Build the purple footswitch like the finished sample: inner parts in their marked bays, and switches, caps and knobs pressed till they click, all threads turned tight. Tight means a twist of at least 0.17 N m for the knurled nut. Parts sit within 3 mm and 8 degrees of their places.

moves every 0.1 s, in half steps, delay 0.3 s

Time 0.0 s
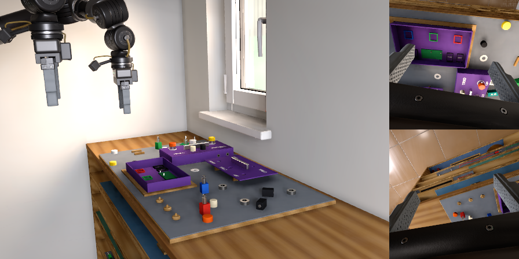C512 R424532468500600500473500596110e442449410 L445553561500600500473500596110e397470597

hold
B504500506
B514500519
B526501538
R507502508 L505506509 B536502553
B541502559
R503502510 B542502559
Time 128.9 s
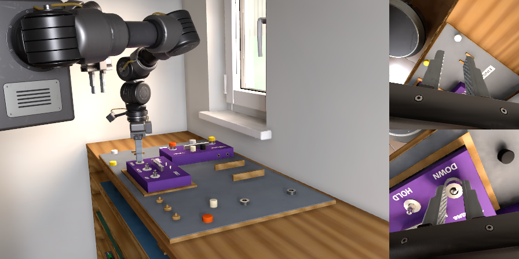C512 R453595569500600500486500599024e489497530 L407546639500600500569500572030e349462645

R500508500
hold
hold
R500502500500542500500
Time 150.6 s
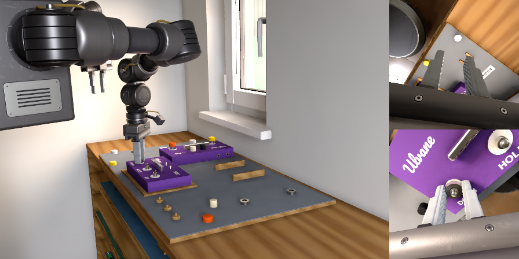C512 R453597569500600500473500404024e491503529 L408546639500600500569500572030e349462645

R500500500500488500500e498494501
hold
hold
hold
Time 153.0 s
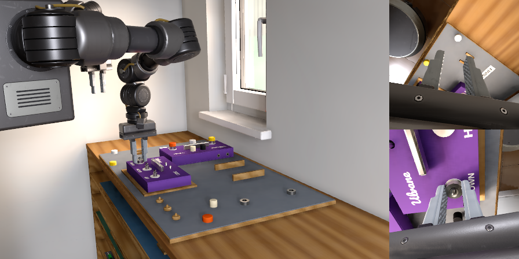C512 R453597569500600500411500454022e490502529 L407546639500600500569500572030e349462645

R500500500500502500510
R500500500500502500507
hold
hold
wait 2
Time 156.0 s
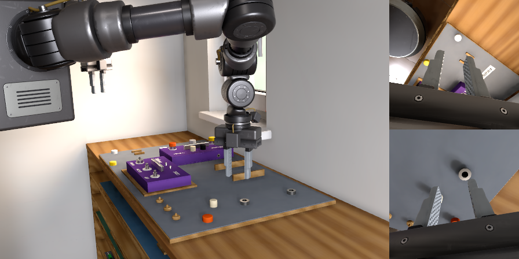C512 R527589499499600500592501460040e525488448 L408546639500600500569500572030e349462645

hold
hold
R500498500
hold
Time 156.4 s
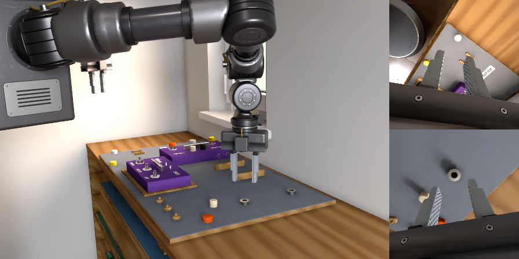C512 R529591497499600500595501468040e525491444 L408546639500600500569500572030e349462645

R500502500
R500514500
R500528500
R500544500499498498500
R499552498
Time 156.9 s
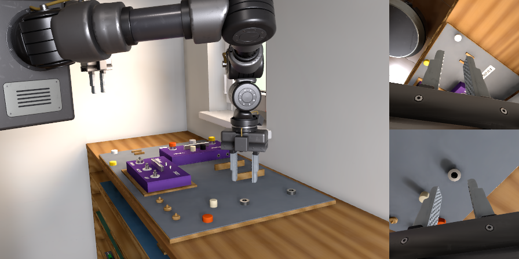C512 R529591497499600500595501468040e525491444 L408546639500600500569500572030e349462645

R499550498
R500542500
R500528500
R500516500
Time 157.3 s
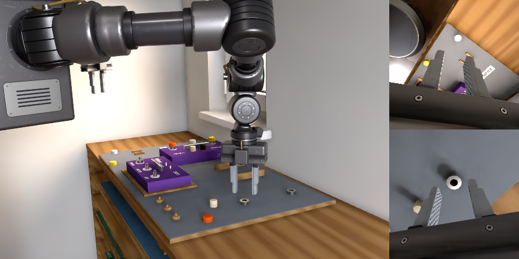C512 R529600497500600500595500469040e525496446 L408546639500600500569500572030e349462645

hold
R500502500
R500500500500500500460
hold
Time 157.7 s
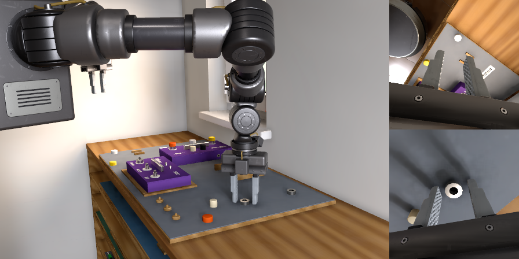C512 R529605497500600500595500469040e525500448 L408546639500600500569500572030e349462645

hold
hold
hold
hold
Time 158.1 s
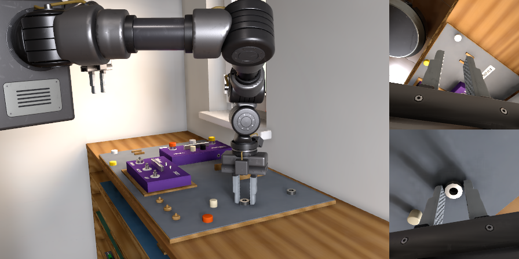C512 R529605497500600500595500469024e525500448 L408546639500600500569500572030e349462645

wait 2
R500484500
R497466502500496500500
R485440511500476500500
R470424524500454500500
R446430547500438500500e499446535
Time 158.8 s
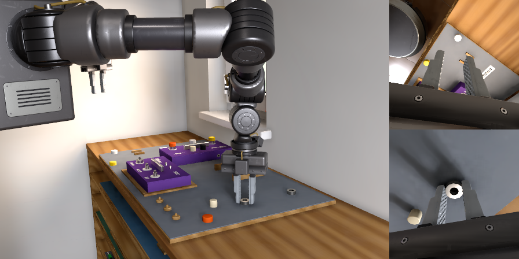C512 R529605497500600500595500469024e525500447 L408546639500600500569500572030e349462645

R423448567500428500500e499456570
R407472579498426501500e498474593
R403490584498426501500e495488604
R401502585499426503500e489496613
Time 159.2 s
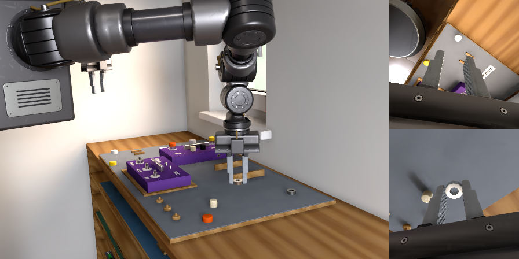C512 R523591502500600501600500496024e525491449 L408546639500600500569500572030e349462645

R403502584501426502500e479494616
R401500585501426502500
R400498583500426500500
R398498584500424500500
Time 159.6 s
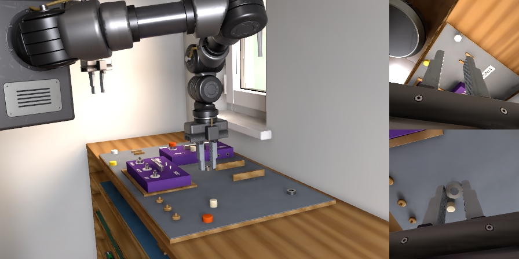C512 R504588519500600499588500547024e524487471 L408547639500600500569500572030e349462645

R403500584501426502500
R409502578501432502500
R421504567501442502500
R445508545500458500500
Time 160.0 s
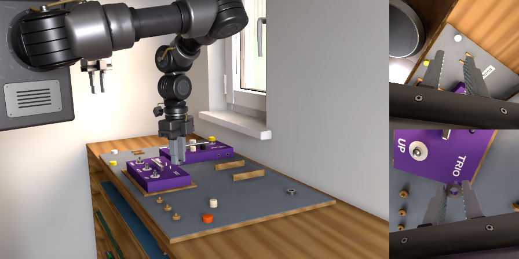C512 R483588536501600499551500586024e516487496 L408546639500600500569500572030e349462645

R468510528502472499500
R486508512
R497504502501496502500
hold
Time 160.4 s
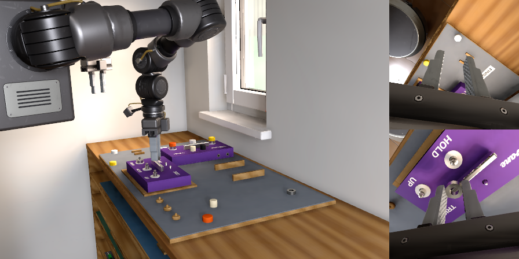C512 R467589549500600499512501599024e505488514 L407546639500600500569500572030e349462645

hold
hold
R488498503501500513500
R474500503502500524500
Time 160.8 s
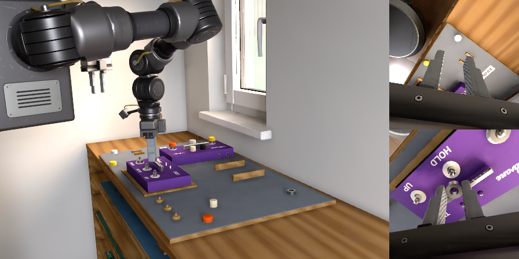C512 R465590551500600500506500600024e503489515 L408546639500600500569500572030e349462645

R476506502502502520500
R486512499502502511500
R493514500500500504500e500508500
R497516499
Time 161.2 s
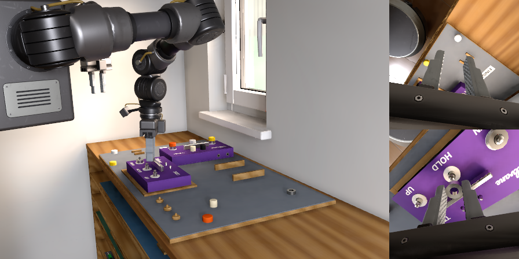C512 R463590551492600500506500600024e506490513 L407547639500600500569500572030e349462645

R500514500
R498508501
R496504500
R493502500501500497500
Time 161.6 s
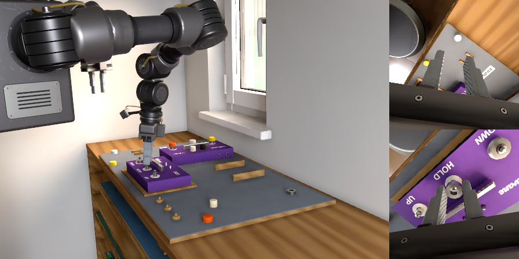C512 R461593551487599501506500600024e506493512 L407547639500600500569500572030e349462645

R495502499498500485500
R497502499497500474500
R498502501498500480500
hold
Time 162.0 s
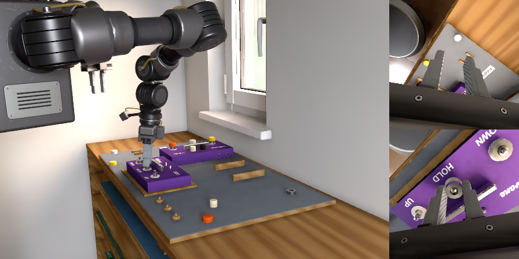C512 R460594551488599501506500600024e506494513 L408546639500600500569500572030e349462645

R500500500502500499500
hold
hold
R500504500
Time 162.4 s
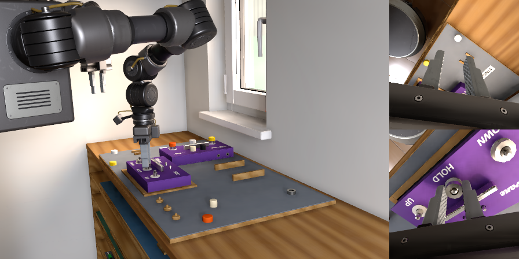C512 R460594551500600499506501600024e500492519 L407547639500600500569500572030e349462645

R500508500
hold
hold
R500500500
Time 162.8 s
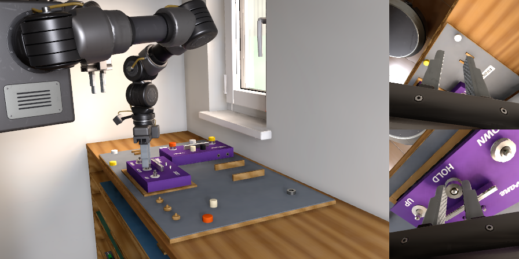C512 R460595551500600500506500600024e500492519 L408546639500600500569500572030e349462645

hold
hold
R500500500500544500500
R500500500500588500500
R500500500500612500500
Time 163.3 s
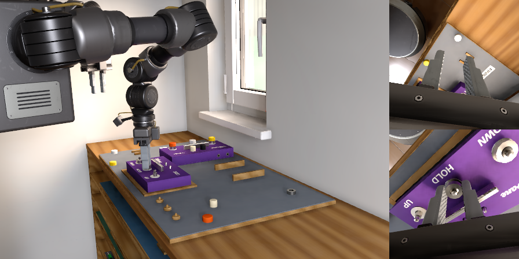C512 R460596551500600500506500600024e500493519 L407546639500600500569500572030e349462645

R500500500500612500500
R500500500500612500500
R500500500500612500500
R499500498500612500500e503512498
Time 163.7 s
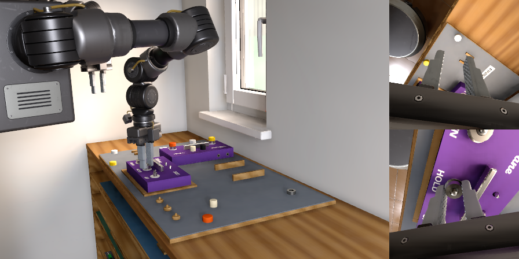C512 R460596551500600500569500573024e502497518 L408546639500600500569500572030e349462645

R499500498500612500500
R499500498500610500500
R499500498498612501500e499496503
R499500498498612501500
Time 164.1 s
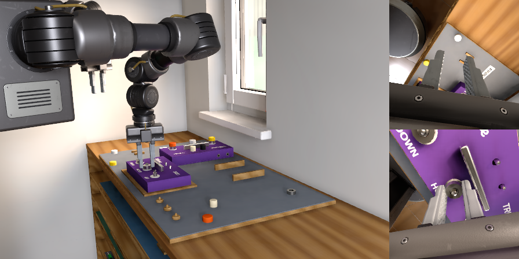C512 R461596551500600500599500512024e503500517 L408546639500600500569500572030e349462645

R497500499500614500500
R497500499500612500500e499502503
R497500499498612501500e497490506
R497500499498612501500
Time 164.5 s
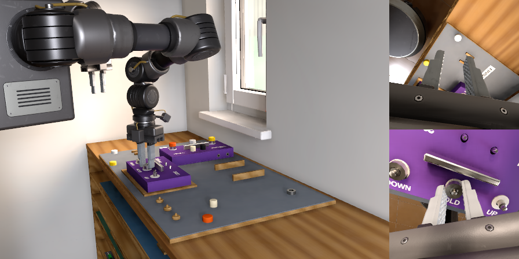C512 R461596551500600500578500437024e503500517 L408547639500600500569500572030e349462645

R497500499500612500500
R497500499500614500500e498494504
R497500499498612501500
R498500501498612501500e500504500
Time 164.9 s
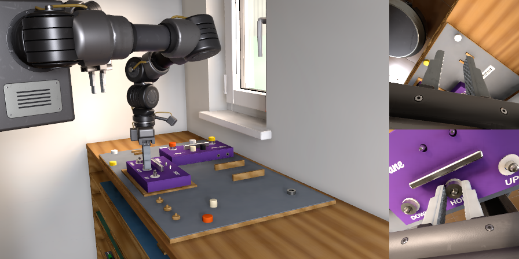C512 R461596551500600500510500400024e503501517 L408546639500600500569500572030e349462645

R498500501500612500500e499508503
R498500501500612500500e498492504
R498500501500612500500
R498502501500612500500e500508500
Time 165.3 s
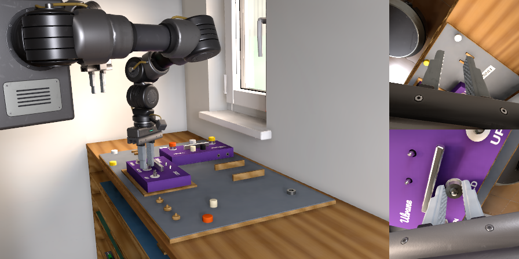C512 R461596551500600500436500424024e503501517 L407547639500600500569500572030e349462645

R498502501500606500500
R498502501501570502500
R499500503501528502500
hold
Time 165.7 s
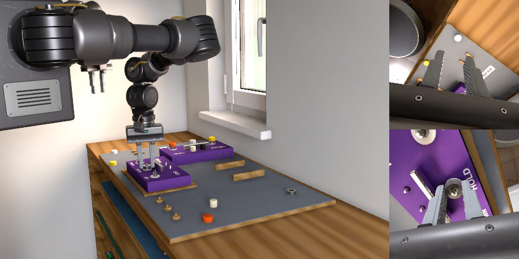C512 R461596551500600500400500492024e503501517 L408546639500600500569500572030e349462645

hold
R499500503500454500510
R499500503500406500506
R499500503501382502500e497478506
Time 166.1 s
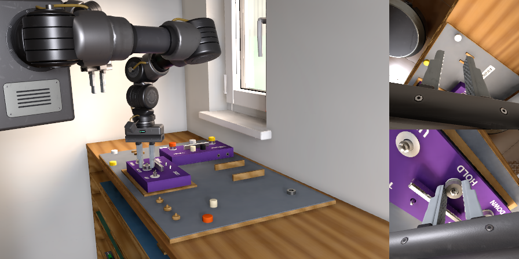C512 R461596551500600500401500513024e503503516 L408546639500600500569500572030e349462645

R502500499501380502500
R502498499500380500500
R501498497500380500500e493474508
R500498500500380500500
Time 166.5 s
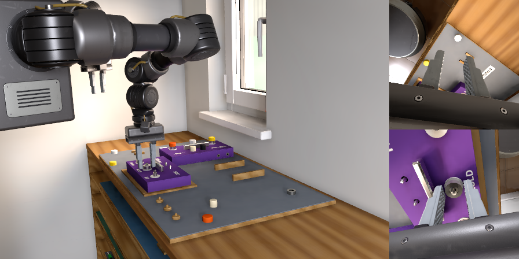C512 R460596551500600500412500453030e503500517 L407547639500600500569500572030e349462645

R500498500501382502500
R500500500501380502500
R502498499500380500500
R502500499502382499500e489476509
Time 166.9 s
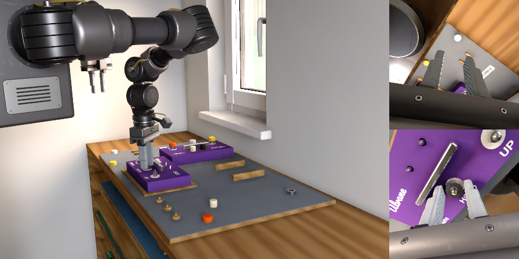C512 R460596551500600500487500401030e501495519 L408546639500600500569500572030e349461645

R500500500500384500500
R499500498500382500500
R500498500500380500500
R500500500501380502500e490476506
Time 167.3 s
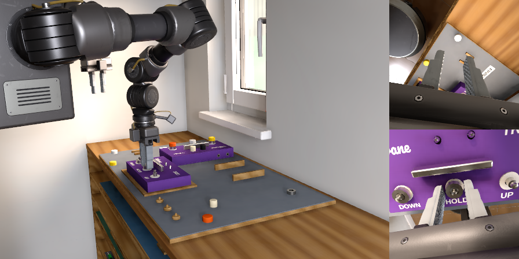C512 R461596551500600500557500418030e500492520 L408547639500600500569500572030e349462645

R500500500501380502500
R500498500500382500500
R500498500500382500500
R500500500500382500500e500494500
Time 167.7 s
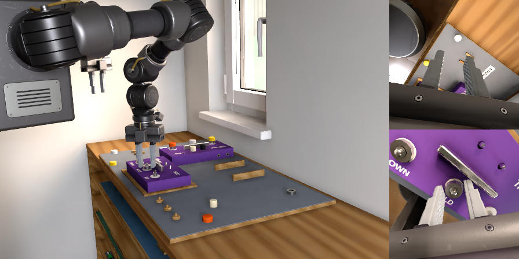C512 R461596551500600500599500488030e498487521 L408547639500600500569500572030e349462645

R502500499500380500500
R500500500500382500500
R500500500500382500500e505502497
R499500498500380500500
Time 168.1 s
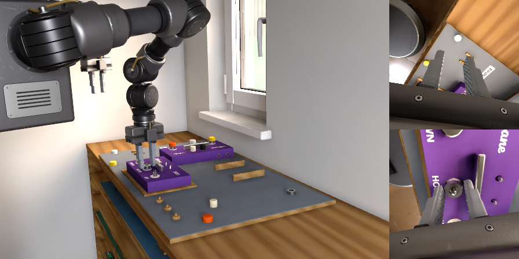C512 R461595551500600500575500566030e496484523 L407546639500600500569500572030e349462645

R499500498500382500500
R500500500500382500500
R500500500500388500500
R500500500500428500500
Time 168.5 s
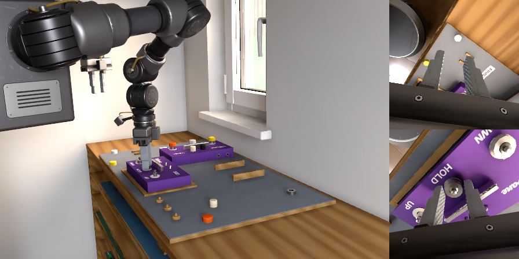C512 R461596551501600500501500600030e496484523 L408546639500600500569500572030e349462645

R500498500500470500500
hold
hold
hold
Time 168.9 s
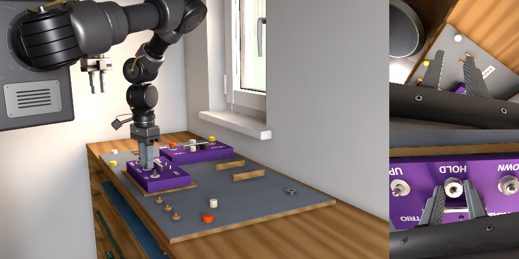C512 R461595551500600500442500581030e494481524 L407546639500600500569500572030e349462645

R500500500500546500470
R500502500500594500500
R500502500500616500500e516516491
R500500500501618502500
R500500500500616500500
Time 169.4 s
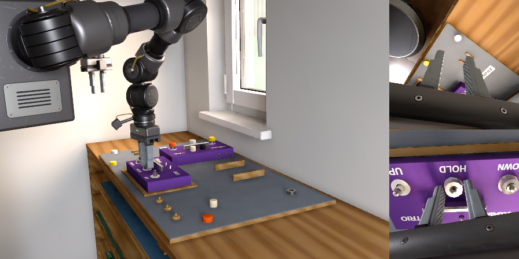C512 R461595551500600500451500587030e494482524 L407546639500600500569500572030e349462645

R500500500500616500500
R500500500500618500500e513518490
R500500500500618500500
R500500500502616499500
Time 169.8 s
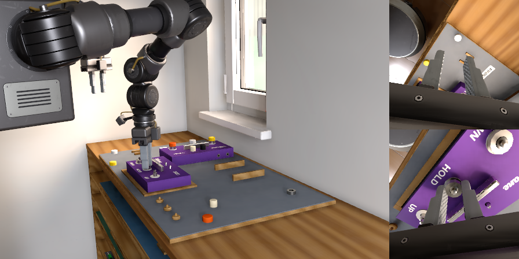C512 R461595551500600500530500595022e497486522 L408546639500600500569500572030e349462645

R501500502502618499500
R501500502500618500500e509520492
R501500502500618500500
R501500502502618499500
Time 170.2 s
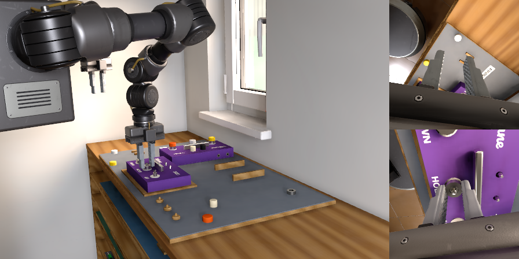C512 R461595551500600500591500542022e499490520 L407546639500600500569500572030e349462645

R501500502500618500500e504518495
R501500502500618500500
R501500502500618500500
R503500501500616500500
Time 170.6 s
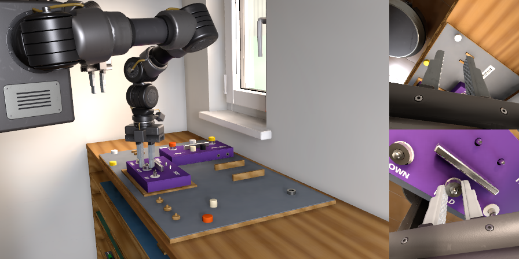C512 R460596551500600500592500461022e501495519 L407546639500600500569500572030e349462645

R503502501499618498500e503518498
R503502501499618498500
R502502499499616498500e500508500
R502502499500616500500e499494503
